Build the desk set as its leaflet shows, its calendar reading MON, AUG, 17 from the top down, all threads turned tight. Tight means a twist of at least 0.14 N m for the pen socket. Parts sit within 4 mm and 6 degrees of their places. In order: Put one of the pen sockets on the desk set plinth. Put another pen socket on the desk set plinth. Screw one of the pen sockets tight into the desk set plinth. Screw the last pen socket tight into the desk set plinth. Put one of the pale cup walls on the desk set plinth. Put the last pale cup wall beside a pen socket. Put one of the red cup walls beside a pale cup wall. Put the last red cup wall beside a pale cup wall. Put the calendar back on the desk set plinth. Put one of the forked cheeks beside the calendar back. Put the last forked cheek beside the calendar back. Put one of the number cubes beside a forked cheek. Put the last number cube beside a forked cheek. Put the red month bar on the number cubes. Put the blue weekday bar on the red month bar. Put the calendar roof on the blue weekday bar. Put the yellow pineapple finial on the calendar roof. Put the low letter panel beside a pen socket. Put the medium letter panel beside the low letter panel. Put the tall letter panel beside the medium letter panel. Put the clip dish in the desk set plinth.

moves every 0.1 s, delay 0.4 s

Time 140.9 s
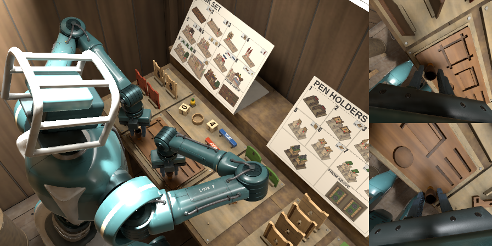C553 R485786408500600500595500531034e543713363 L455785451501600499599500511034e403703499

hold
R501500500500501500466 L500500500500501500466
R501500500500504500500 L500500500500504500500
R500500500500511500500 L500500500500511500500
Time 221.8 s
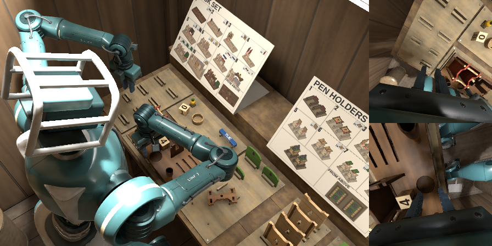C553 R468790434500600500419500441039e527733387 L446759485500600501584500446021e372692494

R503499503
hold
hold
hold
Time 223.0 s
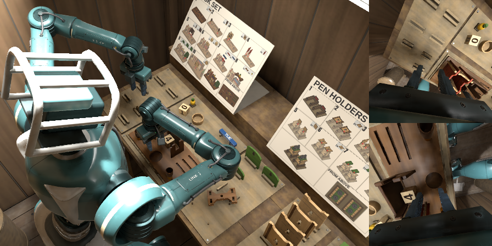C553 R472782437500600501419500441039e528728387 L458763485500600500584500446044e386690496

R535489461500459500500 L546525502e547515489
R535491462500455500500 L539523502
R534492462499454499500 L528520502501500499500
R534493462499454499500 L518517501
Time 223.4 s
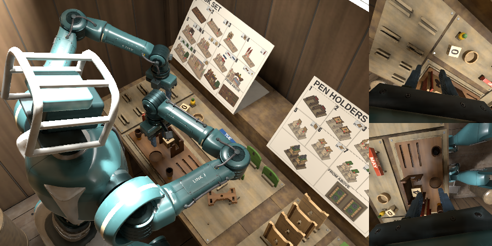C553 R480767427500600501436500423039e538720375 L483775486500600500584500446044e416696495

R535493462499455500500 L509510501
R534494462499457500500
R531495465500465500500
R526496470500474500500
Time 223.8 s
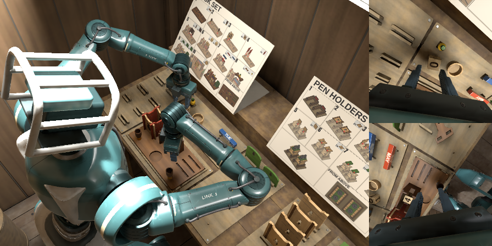C553 R493763413500600501488501401039e545718358 L497783487500600500584500446044e427701491

R521497477499485499500
R515498483499494499500
R508499491
R503500497
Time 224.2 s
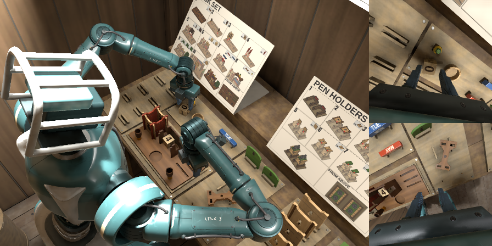C553 R509760395499600501551501414039e547717328 L499786487500600501584500446044e430703490

hold
hold
L499505500
L498511500499499501500
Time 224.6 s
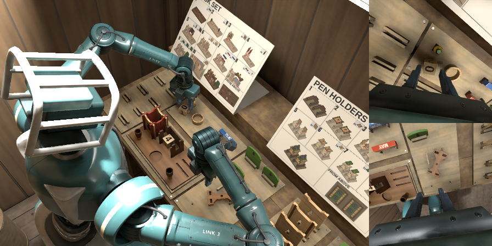C553 R514760389500600501559501419039e546717322 L499786487500600501584500446044e430702490

L498514501
L500512500
L500507500
hold
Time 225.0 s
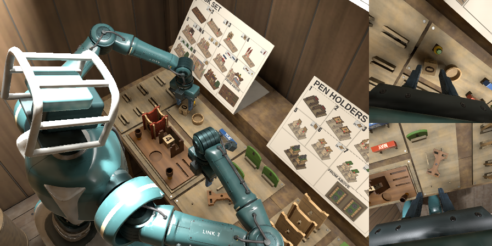C553 R514760389500600500559500419039e546717322 L499787487500600501584500446044e430703490

L500500500
hold
L500500500500500500460
L500500500500500500460
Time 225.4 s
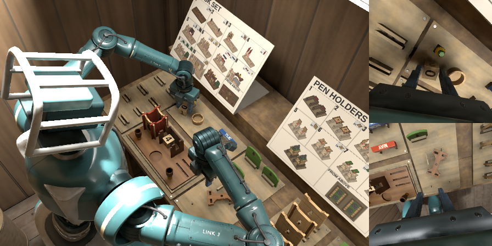C553 R514760389500600500559500419039e546717322 L498791487499600500584500446044e430706490

L500500500500500500460
hold
L500497500
L500485499500502500500
L499471496500505500500
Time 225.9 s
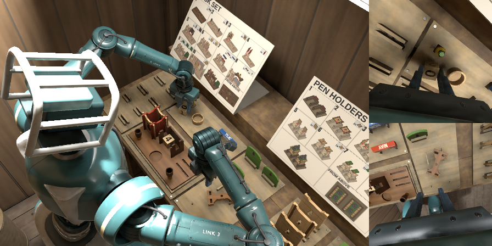C553 R514760389500600500559500419039e546717322 L498791487499600500584500446033e430706490

L495459488500515500500
L492454478500526500500
L488457469500534500500
L485463462500538500500
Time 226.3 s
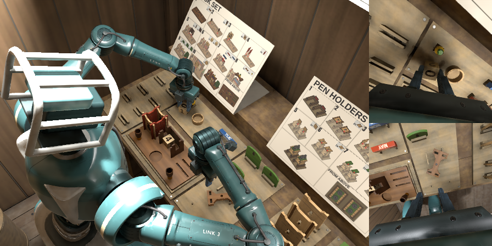C553 R514760389500600500559500419039e546717322 L498785486500600500583500444033e429702491

L483470456499542501500e492479497
L482477452499544501500e496483496
Re500497500 L481485449499545500500
L480493448500545500500
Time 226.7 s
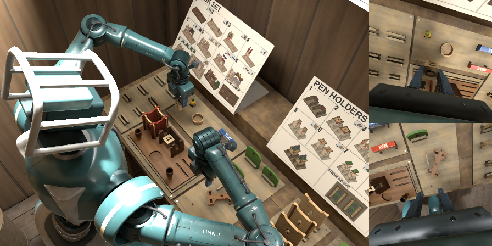C553 R514760389500600500559500419039e546717322 L493767474500600501548500412033e423692491

L480504448500545501500
L481515450499543501500
L483529457499539500500
L486538465499535500500
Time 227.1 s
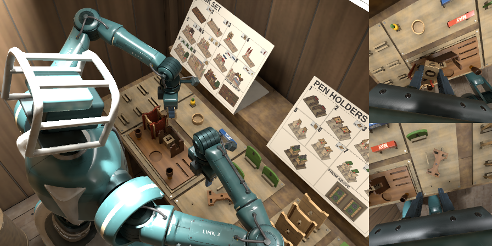C553 R514760389500600500559500419039e546716322 L486760455500600500492500400033e422687490

L491540476499527500500e521519494
L495537486499519500500
L497530494500510500500
L499522498
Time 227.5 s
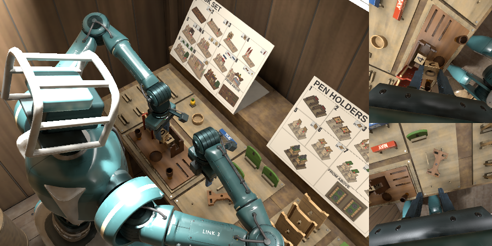C553 R514760389500600500559500419039e546716322 L478771434500600501431500428033e431693487

L500512500
hold
hold
hold
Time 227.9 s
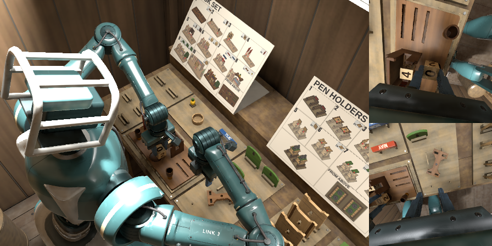C553 R514760389500600500559500419039e546716322 L477783430499600501419500441033e436698486

L504501503
L508503505499500499500
L509504505
L510502505
L509501504
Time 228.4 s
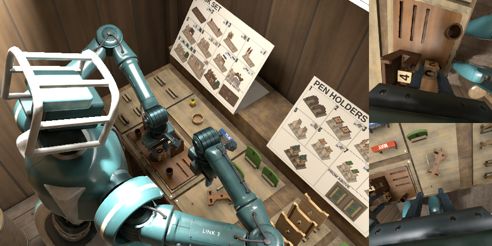C553 R514760389500600500559500419039e546716322 L477785430500600501419500441033e437700486

L509501503
L509501504
L510501506
L507502505
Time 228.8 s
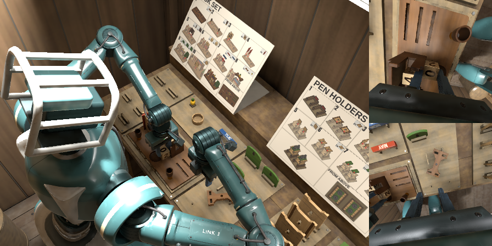C553 R514760389500600500559500419039e546716322 L481786433500600500419500441033e437702486

L503502502
L501501501
hold
hold
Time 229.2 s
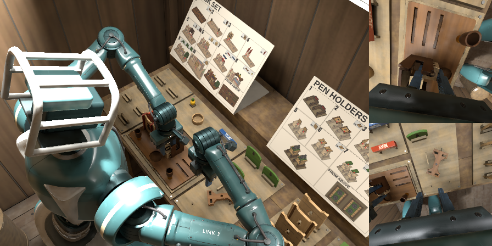C553 R514760389500600500559500419039e546716322 L485787435500600500419500441033e438703485

hold
L500500500500500500510
L500500500500500500506
hold
hold
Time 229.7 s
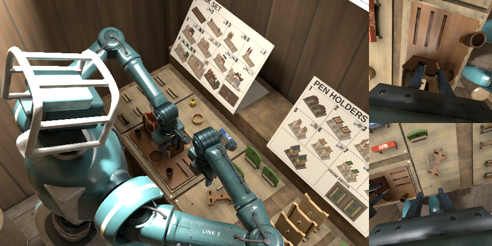C553 R514760389500600500559500419039e546716322 L485787435500600500419500441033e438703485

L500494500
L500483500
L495479496
L486485490
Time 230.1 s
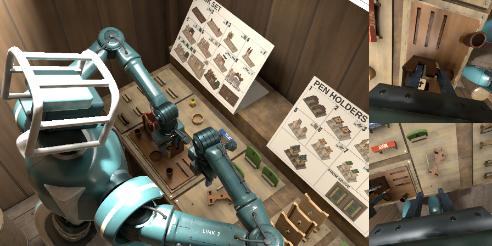C553 R514760389500600500559500419039e546716322 L485787435500600500419500441039e438703485

L478495484
L472502480e502493496
L475511482e505500496
L484520488
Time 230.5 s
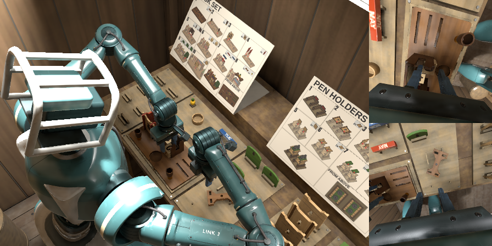C553 R514760389500600500559500419039e546716322 L482780433501600500419500441039e436699486

L496523497500500501500
L506518504
R500500500 L512510509
L515504510
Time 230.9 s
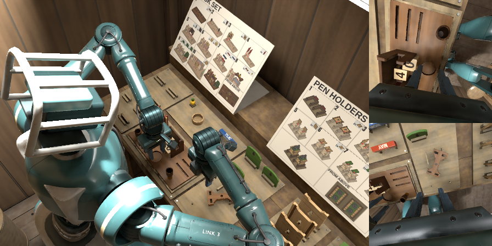C553 R514760389500600500559500419039e546716322 L473785426501600500419500441039e438699485

L515501509
L512500507
L508499505
hold
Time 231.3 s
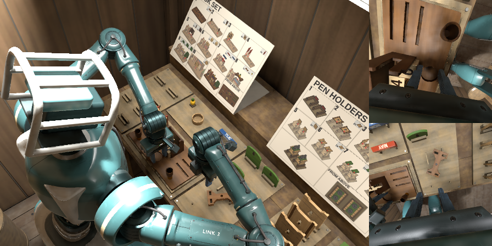C553 R514760389500600500559500419039e546716322 L476790428500600500419500441039e439703485

hold
hold
R500500500500500500540 L495490497
R500500500500500500540 L491478495
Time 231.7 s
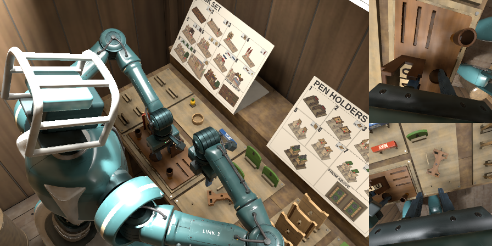C553 R514760389500600500559500419039e546716322 L480790431500600500419500441039e439703485

R500500500500500500540 L492467496
R501501502500500500540 L496461500e489474501
R504506515500500500540 L494462510500505500500
R507512529 L488467521500511500500
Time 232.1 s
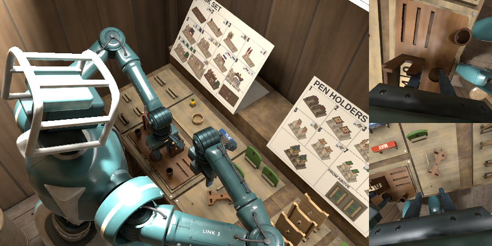C553 R514760389500600500559500419052e546716322 L479785430500600500419500441039e438701485

R509518542 L481476533500523500500
R511522548 L477484542500534500500
R511524550 L474488545500541500500
R512524550 L474490545500545500500
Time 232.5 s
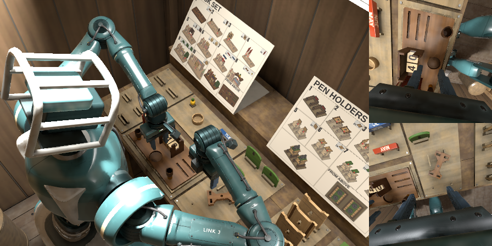C553 R516762395500600500559500419088e547717328 L475769434500600500415500448039e429691488

R512525550 L475492544501547501500e449507510
R512526549 L475493544501547501500e451506505
R510525544 L474493545500545500500
R508523536 L474493545500542500500
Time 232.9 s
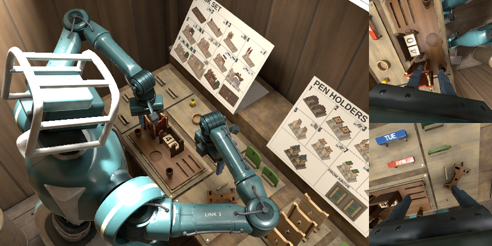C553 R520771413500600500559500419101e547721341 L466764450501600500400501493039e411692495

R506520527e492505521 L477494540501535500500
R505517518 L481495534501526501500
R503510509 L485497527501515501500
L489498520501506500500
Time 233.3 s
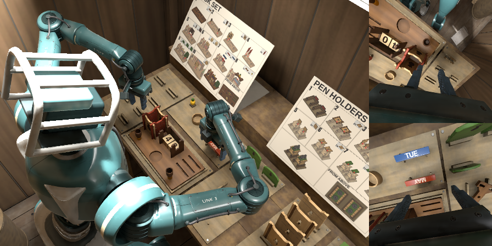C553 R525782433500600500559500419101e544726359 L455761469501600499418501557039e388696498

L494499511
hold
hold
L500500500
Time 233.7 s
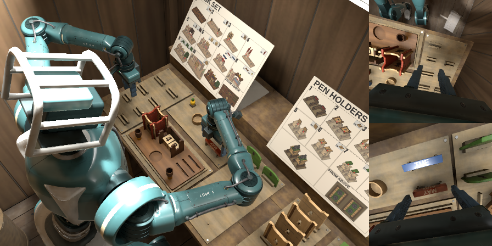C553 R526788440500600500559500419101e541729366 L446759484501600500441500581039e372701496

R500501500
R501505501
R501511501500499500500
R500513501
R500511500
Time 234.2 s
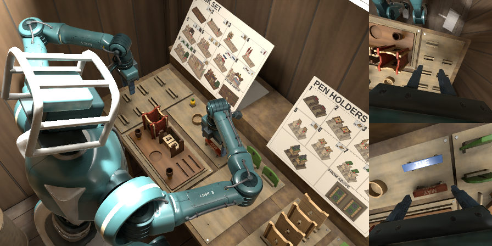C553 R526788440500600500559500419101e541729366 L446758485500600500441500581039e372701496

R500506500
R500502500
hold
hold
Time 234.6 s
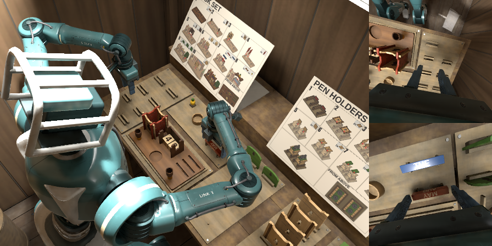C553 R526791440500600500559500420101e540730366 L446758485500600500441500581039e372701496

R500500500500500500460
R500500500500500500460
R500500500500500500460
R500500500500500500460
R500500500500500500490
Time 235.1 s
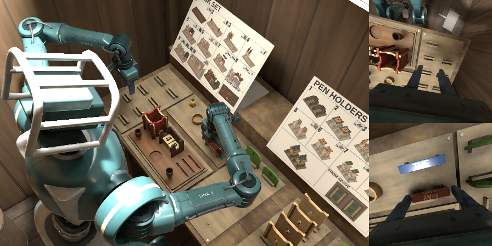C553 R526793440500600500559500420098e540731366 L446758485501600500441500581039e372701496

R500500500500500500490
R499494500500502500490
R499483500500504500500
R496474500500515500500
R491472500500531501500
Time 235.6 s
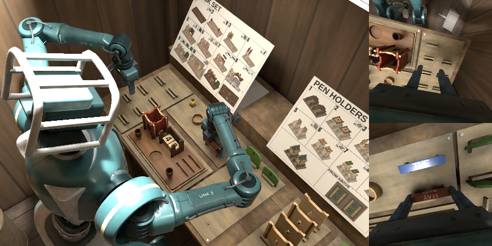C553 R526793440500600500559500420089e540731366 L446758485500600500441500581039e372701496

R487474501500541501500
R485479501500545500500e500492503
R484482500500546500500
R484484500500546500500
